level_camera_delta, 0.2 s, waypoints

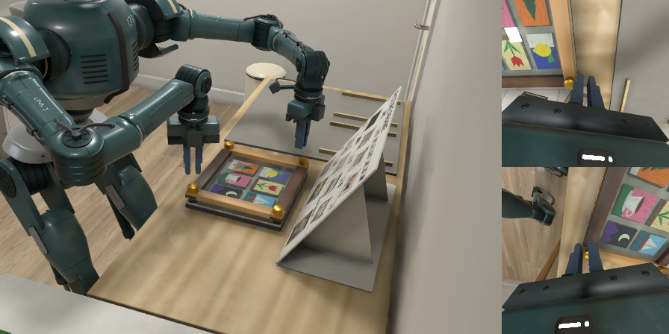R -88 621 1041, 1 100 0, 98 -1 18, 12. L 172 622 1201, -1 100 0, 56 1 83, 8. Base. Camera 1504, 4 51 86, 100 -7 0

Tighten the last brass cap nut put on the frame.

R500500498501445500526 L501499497500444500530 B500500500
